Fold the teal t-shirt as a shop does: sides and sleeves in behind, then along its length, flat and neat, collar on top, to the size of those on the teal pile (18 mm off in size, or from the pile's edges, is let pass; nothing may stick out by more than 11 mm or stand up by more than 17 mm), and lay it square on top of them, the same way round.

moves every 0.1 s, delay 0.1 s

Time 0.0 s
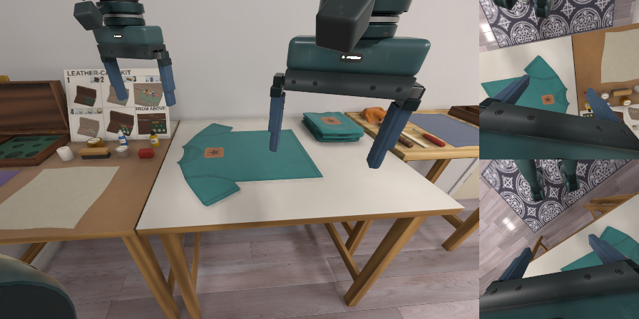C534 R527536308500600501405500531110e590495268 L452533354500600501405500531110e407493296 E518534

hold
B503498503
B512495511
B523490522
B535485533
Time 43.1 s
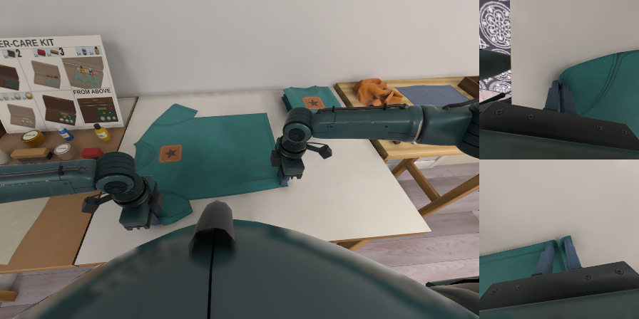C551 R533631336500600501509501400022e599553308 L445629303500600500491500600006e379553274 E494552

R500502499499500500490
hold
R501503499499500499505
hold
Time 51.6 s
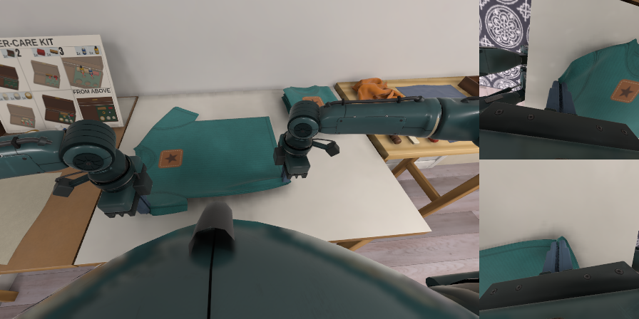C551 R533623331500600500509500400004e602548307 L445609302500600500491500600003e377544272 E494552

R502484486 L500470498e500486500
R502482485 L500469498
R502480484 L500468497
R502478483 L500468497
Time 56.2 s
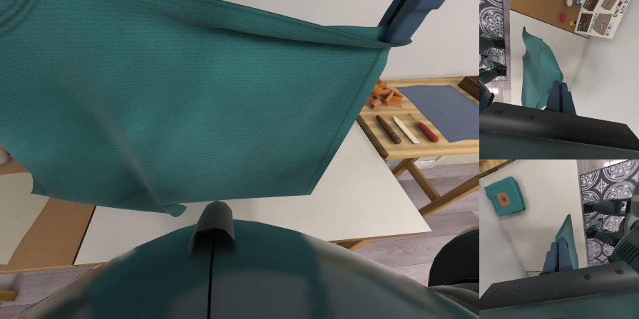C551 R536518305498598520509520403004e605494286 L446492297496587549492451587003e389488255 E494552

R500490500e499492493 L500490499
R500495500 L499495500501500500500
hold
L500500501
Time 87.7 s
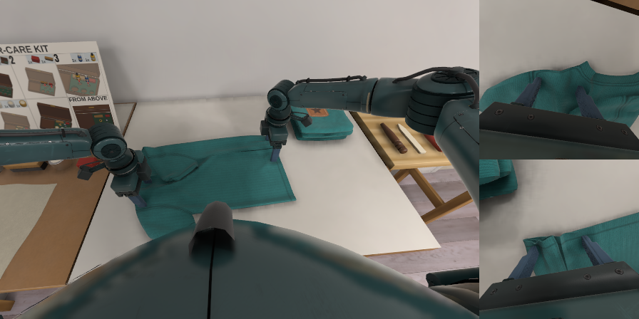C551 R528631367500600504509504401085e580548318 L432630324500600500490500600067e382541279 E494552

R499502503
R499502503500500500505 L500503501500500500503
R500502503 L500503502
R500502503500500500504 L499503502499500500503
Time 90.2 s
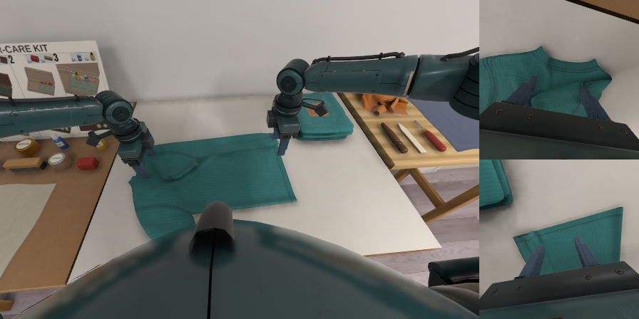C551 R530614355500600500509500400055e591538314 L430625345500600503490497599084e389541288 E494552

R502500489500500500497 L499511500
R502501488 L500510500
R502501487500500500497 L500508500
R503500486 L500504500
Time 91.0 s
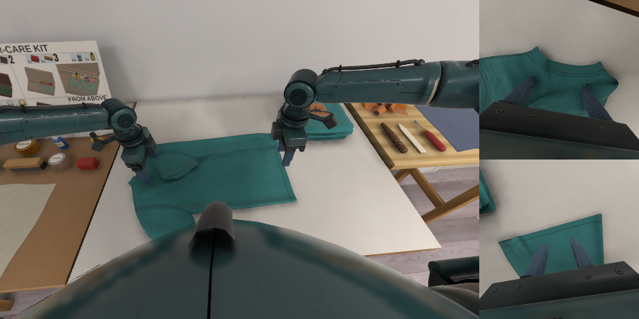C551 R532614343500600500510500400041e597537311 L430629346500600503490497599093e390543289 E494552

R503500484500500500497e508500495 L499503502500500500503
R503501483e507500495
R503501483499500500496 L499502502500500500504
R502500484 L499502502
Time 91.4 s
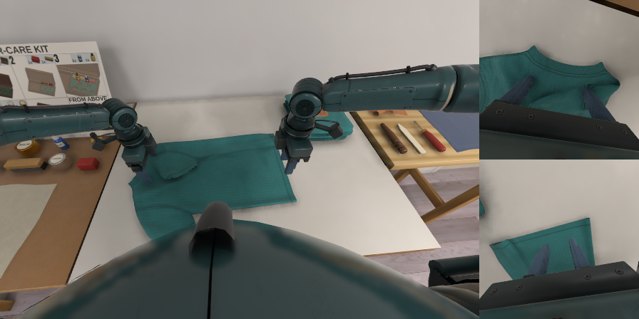C551 R534614335500600500509500400034e601536309 L430629347500600503490497599100e391543289 E494552

R502499485500500500497 L499502502500500501503
R503500486 L499502502
R503500487 L499502502500500500504
R502500488 L499502502
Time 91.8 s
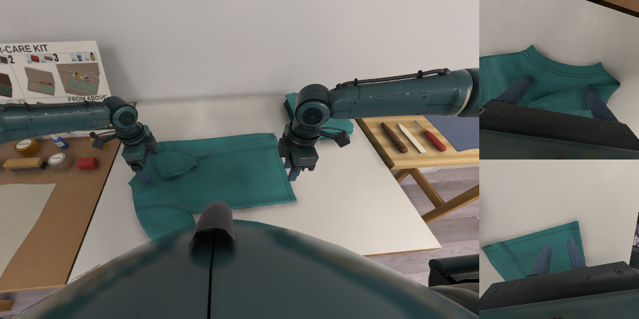C551 R535614330500600500509500400031e603536307 L429629347500600503490497600106e391543290 E494552

R502500488500500500496
R502500490 L500502501
R501501492
hold
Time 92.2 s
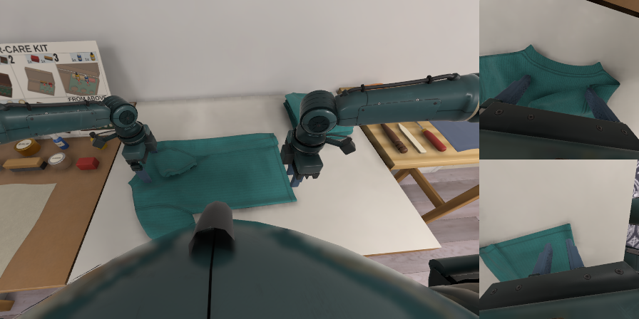C551 R535613325499600500509500400027e605537306 L429629348500600503490497599107e391543290 E494552

R500500499
hold
R500500500
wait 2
L500495500499500500500
L500488500
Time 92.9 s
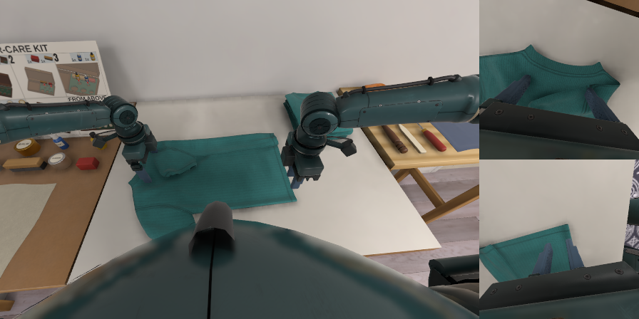C551 R535614324499600500509500400027e605537305 L429629348500600502490498600107e391543290 E494552

L500484500499500500500
L501482498498500500488e499489500
L505479491e496485497
L510477482500500500477
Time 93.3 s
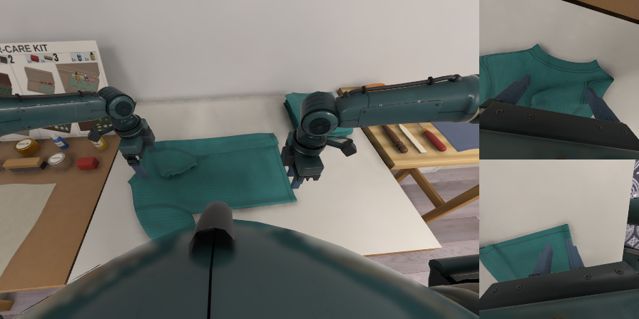C551 R536613324500600500509500400027e605536305 L430621347500600500490500600101e390538289 E494552

L512475477
L513476476500500500483
L513475478
L513477478499500500491
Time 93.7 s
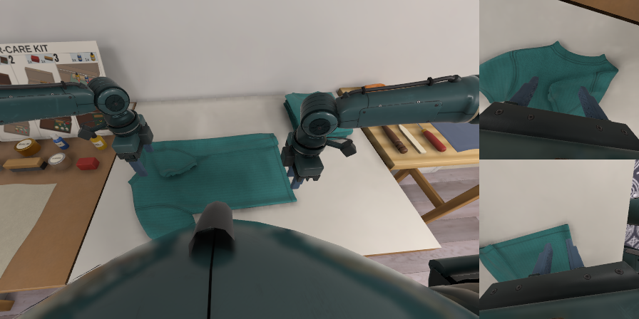C551 R536614324500600500509500400027e605537305 L435613338500600501490499600074e387534285 E494552

L513486478
L513496479499500500493
L515500477
L518500473500500500492e501496500
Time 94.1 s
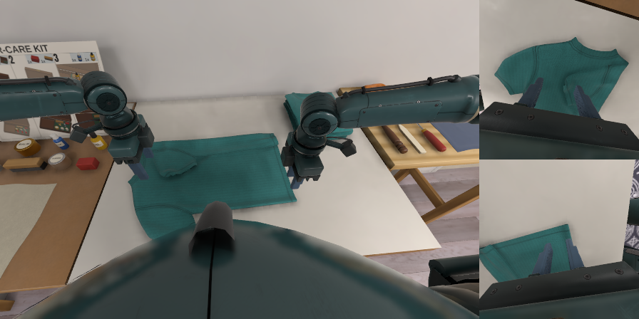C551 R536614324500600500509500400027e605537305 L441606328499600500490500600058e385531283 E494552

L520499470e500495500
L522499468500500499492e501498501
L522500467e503498503
L521501467499500500493
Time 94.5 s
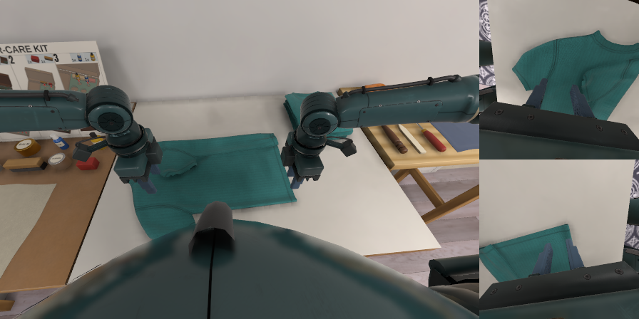C551 R535614324499600500509500400027e605537305 L449606316500600501490499600042e385530283 E494552

L520500469
L519500471499500500495
L516500475
L513500480
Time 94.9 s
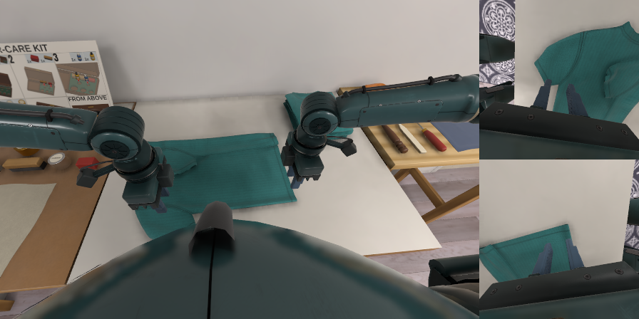C551 R535614324500600500509500400027e605537305 L458606302500600500490500600030e388530286 E494552

L508500489
hold
L500500500
hold
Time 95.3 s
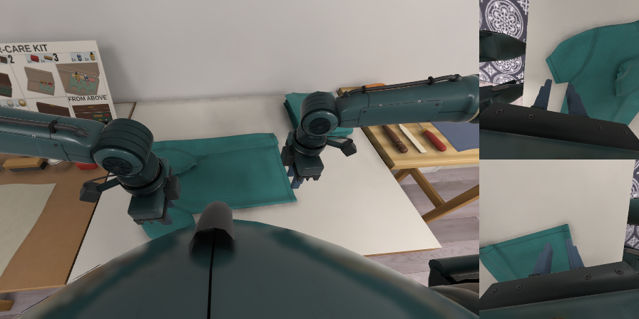C551 R535614324500600500509500400027e605537305 L461606297500600500490500600030e390530288 E494552

L500501500
R501503500 L500504500500496500500
R501506499500499500500 L500509499500492500500
R501508498 L500513499500489500500
R501509498500499500500 L500515498500488500500
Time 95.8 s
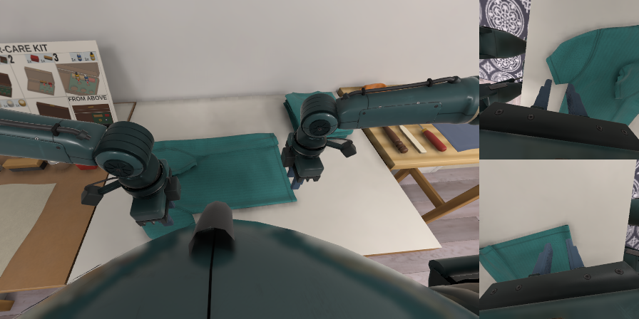C551 R536615324500600500510500401027e606538305 L461609297500600500482500598030e390532289 E494552

R501511499500499500500 L499516498501486500500
R501512499500499500500 L499517498501485500497
R501511498500498500500e498502502 L500518498500485500500e502509504
R501511498 L501518498500485500500
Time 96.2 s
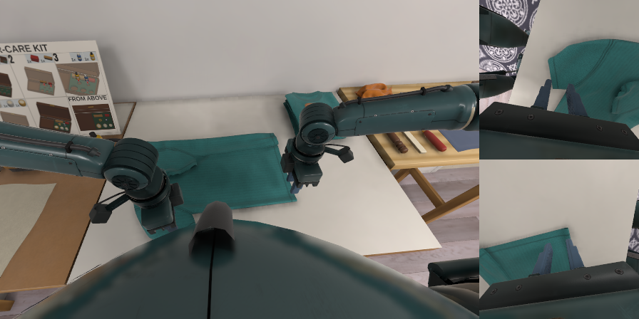C551 R536620323500600500512500401027e605539305 L461616296500600500462500592027e391537289 E494552

R501511499500499500500 L500516498500486500500
R501510498500499500500 L500515498500487500500
R501508499500499500500 L500513499500488500500
R501507499500499500500 L500511499500491500500
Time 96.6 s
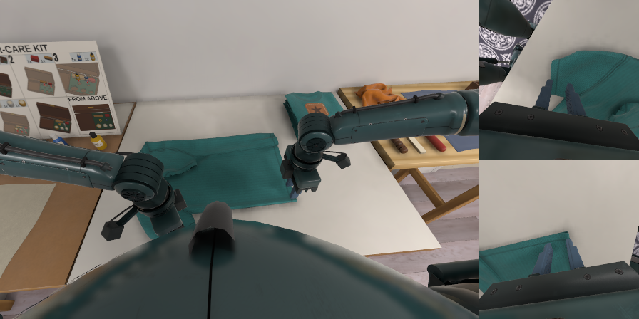C551 R537625322500600500514500401027e605541306 L461623295500600500443500582027e392542290 E494552

R500507499 L500509499500495500500
R500508499 L500507500
R500508500 L500507500
R500509501 L500508500
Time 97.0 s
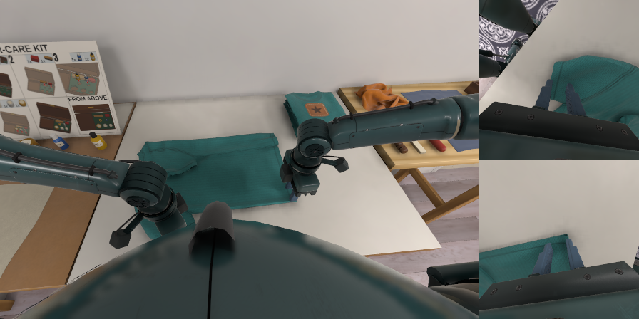C551 R537628322500600500515500401027e604543306 L461627295500600500438500578027e392545290 E494552

R500509500 L500508500
R500507500 L500506500
R500504500500500500497 L500504500500500500497
L500502500500500500496
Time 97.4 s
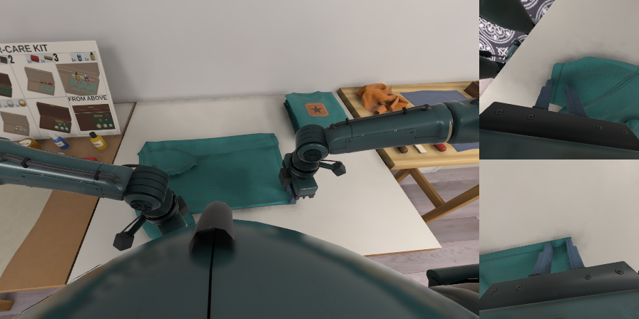C551 R537631322500600500515500401027e604545306 L461630295500600500438500578027e392546290 E494552

hold
L500501500500500500503
hold
hold
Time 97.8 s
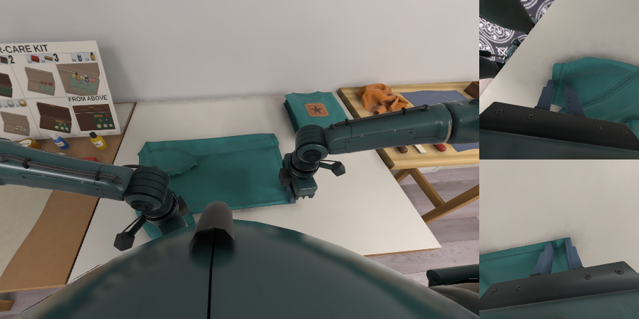C551 R537631322500600500515500401024e604545306 L461630295500600500438500578026e392546290 E494552

hold
R500502499499500500497 L499501499499500500497
R500502497499500500495 L499501497499500500494
R501502497 L499501497
R501502496500500500497 L499501497500500500497
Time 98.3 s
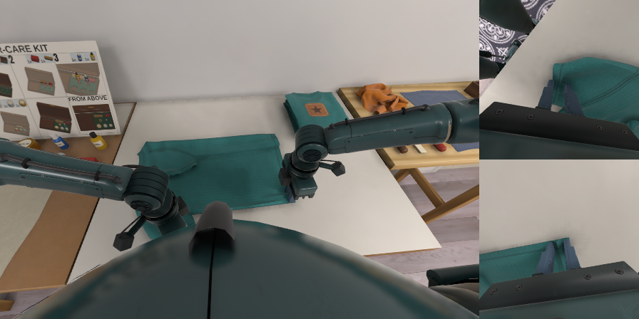C551 R537631322500600500515500401020e604545306 L461630295500600500438500578020e392546290 E494552

R501502496 L499501496
R501502496499500500496 L498501496500500500496
R501502496 L498501496
R501502496499500500497 L499501496499500500497
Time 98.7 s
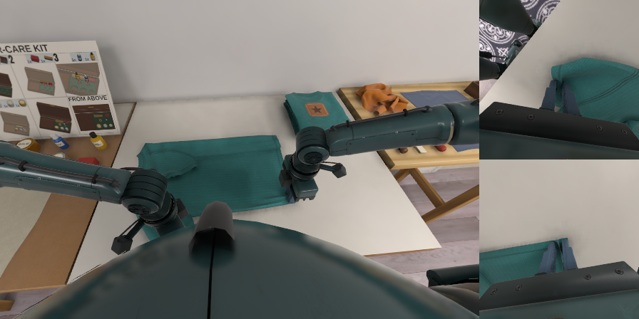C551 R537631321500600500515501401013e604545306 L461630294500600500438500578013e392546290 E494552

R501502497 L499501496
R501502497500501500497 L499501496500500501497
R501502496 L499501496
R501502496499500500497 L499501497500500500497
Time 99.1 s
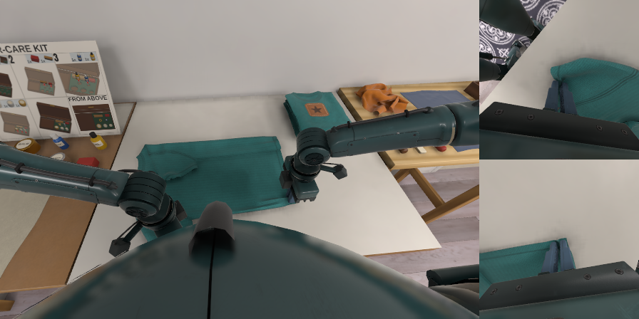C551 R537631320500600501514501401006e605545305 L461630292500600500438500578005e391547289 E494552

R501502496 L499501497
R501502496 L499501496
R501502496 L499501496
R501502496 L499501496
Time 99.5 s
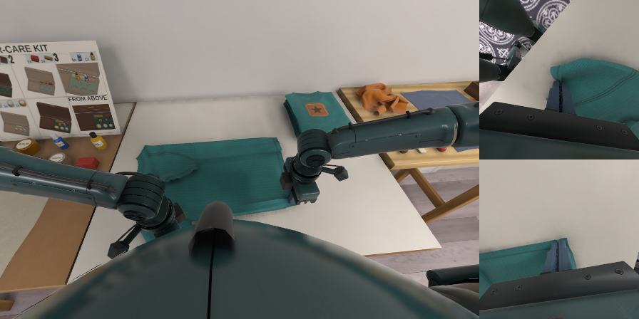C551 R537631319500600500515500401002e605545305 L460630291500600501438500578003e391547289 E494552

hold
hold
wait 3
R501502498500500500510
R501502496500500500509
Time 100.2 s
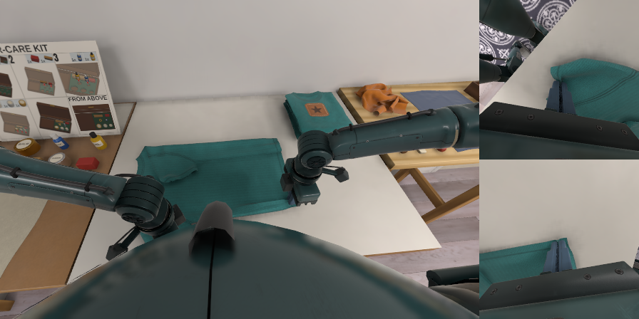C551 R537631318500600500515500401002e605545305 L460630290500600500438500578003e391547289 E494552

R501502495
R501502496499500500506
R501502496
R501502496500500499508
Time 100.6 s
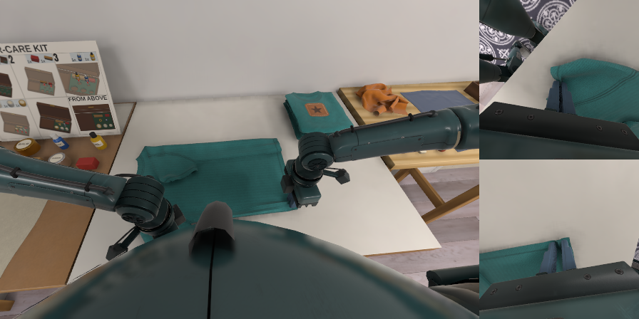C551 R538631317499600500515500401017e606545305 L460630290500600500438500578003e391547289 E494552

R501502496
R501502497500500500506
R501502496
R501501496499500500503
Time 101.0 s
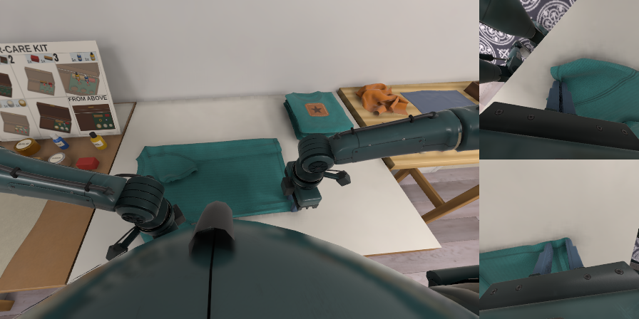C551 R538631316500600501515501401028e606545305 L460630290500600500438500578003e391547289 E494552

R501496496
R501491496500500500500
R502493495506501501500e505494496
R501499495510501501500e505499496
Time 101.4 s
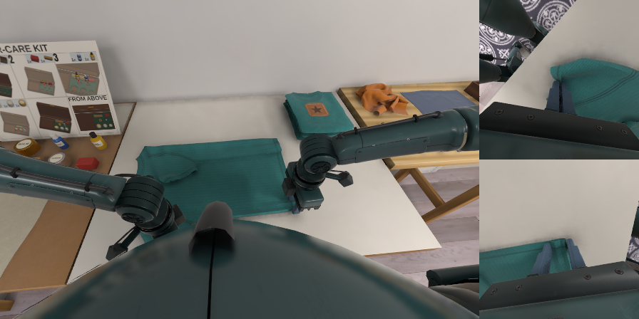C551 R538629314500600500515500401031e607544304 L460630290500600500438500578003e391547288 E494552

R500503496507500501500
R500505498
R500505500
R500505500
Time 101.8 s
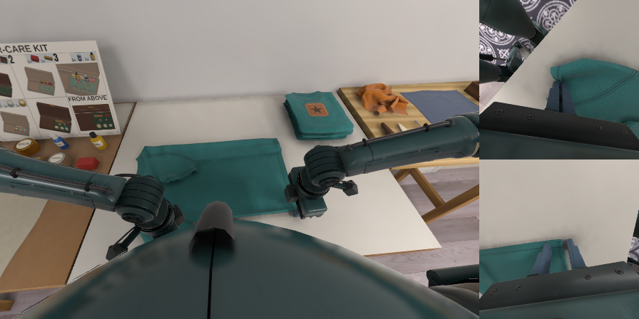C551 R538630312499599510514510402031e608545303 L460630290500600500438500578003e391547288 E494552

R500505500
R500504501
hold
hold
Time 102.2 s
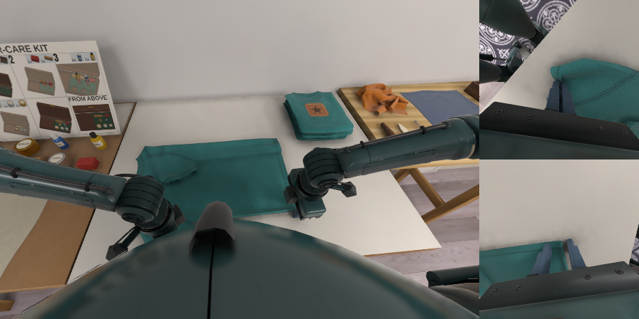C551 R538631313499600510515510402031e608546303 L460630290500600500438500578003e391547289 E494552

R500503501501500500496
R500503502501500500492
R499503503
R499503506501500501496
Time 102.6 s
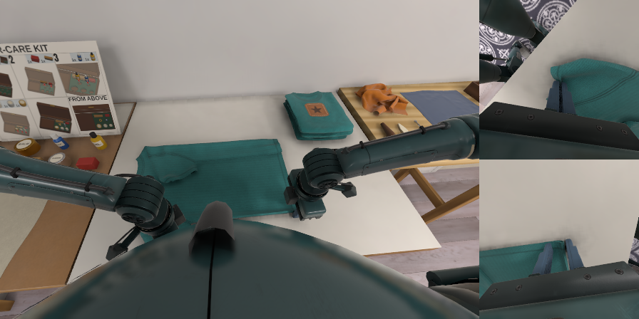C551 R538631312499600509515509402024e607546303 L460630290500600501438500578003e391547289 E494552

R499503507
R499503505501500500495
R499503506
R499502504501500501496
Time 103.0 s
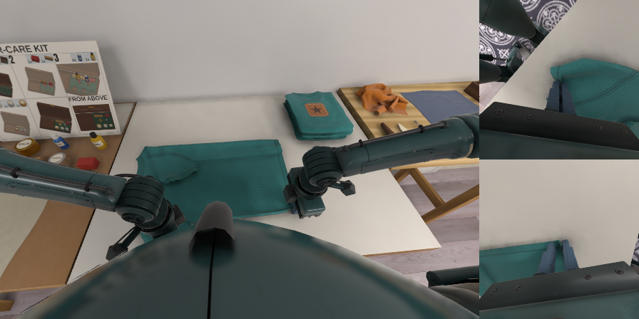C551 R538631314499600510515510402016e607546303 L460630290500600500438500578003e391547289 E494552

R499502505
R500502503500500500497
R500502503
R500502502500500500497
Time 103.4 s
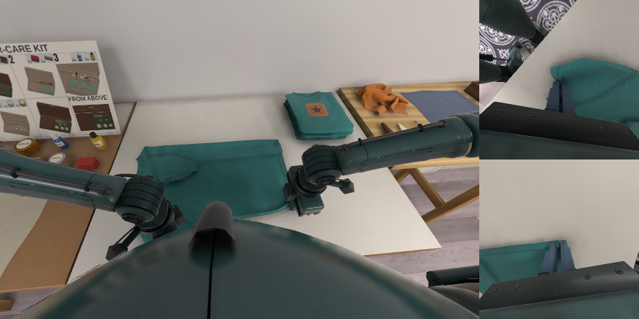C551 R538631315498599511515511402008e607545303 L460630290500600500438500578003e391547289 E494552

R500502502
R501503502
R500503502
R500502502
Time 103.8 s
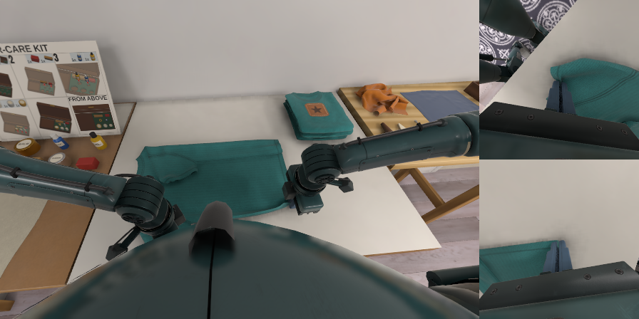C551 R538631316498599511515511402003e607545304 L460630290500600500438500578003e391547289 E494552

hold
hold
hold
hold
R501499500498500500500 L499496501498500502500
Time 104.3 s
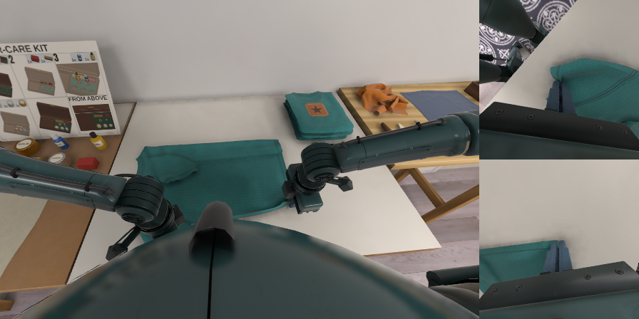C551 R538631316498599511515511402003e607545304 L460630290500600500438500578003e391547289 E494552

R501496500497500500500 L499491501497500504500
R500495501497500500500 L500488501496501505500
R500495501497500500500 L500488501496501505500
R500495501497501500500 L500487503496501505500e510489509
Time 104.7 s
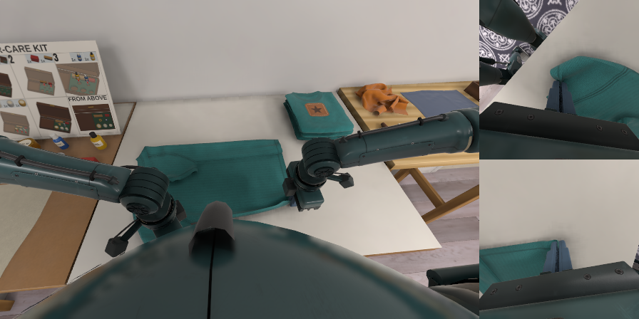C551 R538629316498600506515507401003e607544303 L460625290493600495438500579003e393544291 E494552

R500494501497501500500 L500486503496501505500e510487509
R499494501496500501500 L500486504495501506500
R499494502496500501500 L500486505495502506500
R500494503496500500500 L499485507495503506500
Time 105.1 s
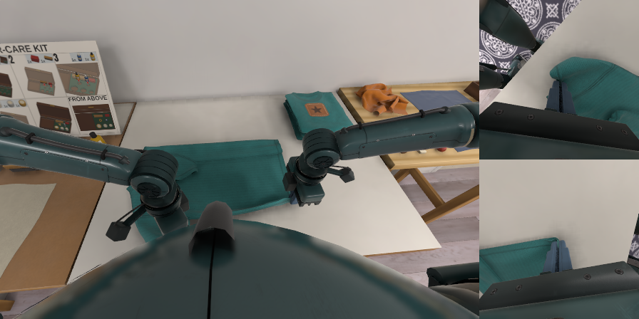C551 R537627317497600501514501401003e607543303 L460619292485598488440500580003e398539295 E494552

R500493503496500500500 L499485507494503506500
R500493503496500500500 L499484509494504506500
R500494504495500500500 L499484510494505507500
R500494505495500500500 L499485512494505507500
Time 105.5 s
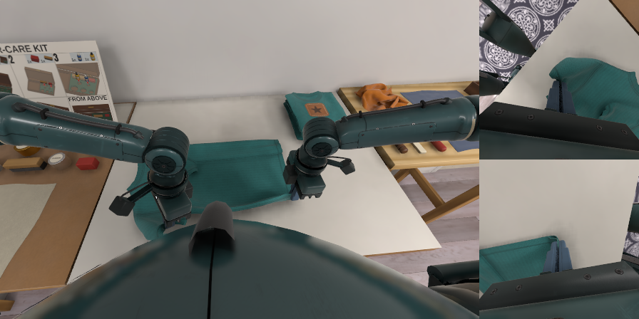C551 R538624319498600494514495401003e607541304 L459612296475595481445502583003e403535299 E494552

R499494505495501500500 L499486514494505506500
R499494506495501500500 L499486515494506505500
R499494507495500500500 L498486516494507505500
R500494507495500500500 L498487517494507505500
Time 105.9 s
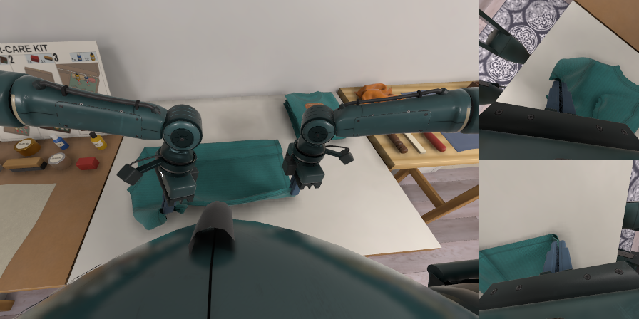C551 R537621321497599487513487402003e605540305 L459606302465590475452506587003e409532301 E494552

R500495507495501500500e493496505 L498489519494508505500
R499496508495501500500 L499490520494509504500
R499496509495501500500 L498491521494509503500e516495506
R499496509494501500500 L498492522493509503500e516490505
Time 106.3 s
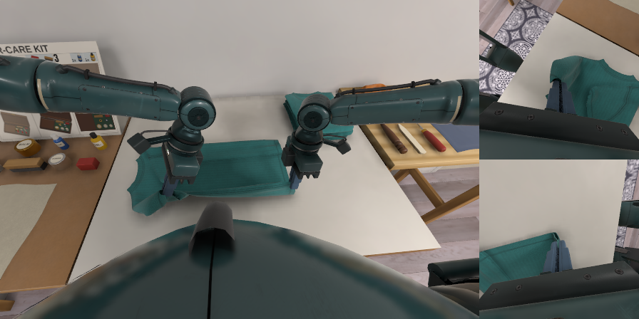C551 R537619325497598479512480403003e603539307 L458601311456585471463512592003e415530304 E494552

R499497509494500499500 L498494522494509502500e518488505
R499498509495500499500 L498496523494509501500e515493504
R499499509495501500500 L497497524494510500500e513500504
R499499510494501500500 L497499524494510500500e512505504
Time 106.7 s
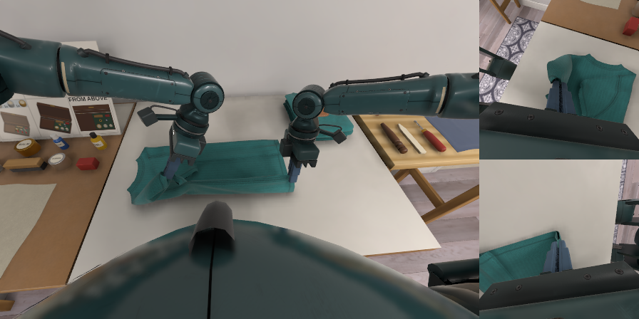C551 R537618329498596471511472405003e600540309 L457599321451581469475521595003e422528306 E494552

R499499510495501499500 L498500523494510499500e512505504
R499500509495501499500 L498502523494510498500e511504503
R499501509495501499500 L498504523494510497500
R499502509494501499500 L498506522494510497500
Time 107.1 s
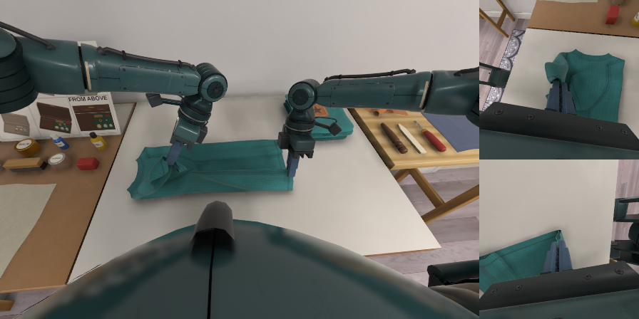C551 R536618333498593463509464407003e595541312 L456599331448580469490531595003e427530308 E494552

R499503509495501499500 L498507521494509496500
R499503509495500500500 L498508520495508495500
R500503508495500500500 L498510519495508494500
R499504507495501499500 L499511518495508494500
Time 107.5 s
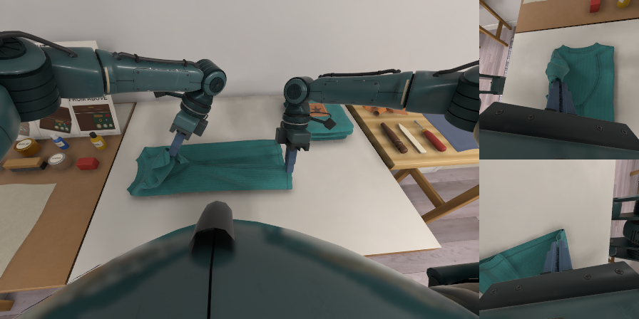C551 R536619337499590456508456410003e590544314 L455603340450581468504539592003e431535309 E494552

R499505507495501499500 L499512517495507494500
R499505507495500499500 L499512515495506493500
R499505506496500499500 L499513513495506493500
R500505504496501499500 L498513512496506493500
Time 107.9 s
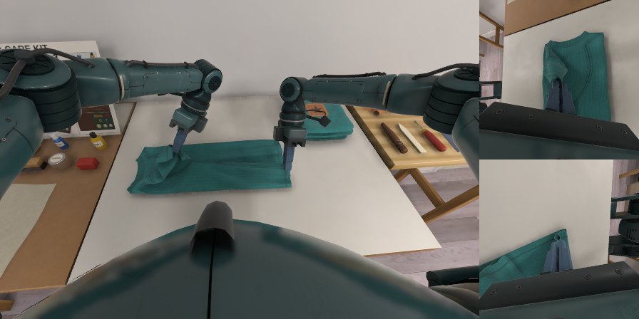C551 R535621339500586449507449414003e585547316 L455608346455583466517545588003e435540309 E494552

R500505504496501499500 L499514511496505493500
R500505504496500499500 L499514510496504493500
R499505503496500499500 L499514508496503493500
R499505503496500499500 L500513506496503493500
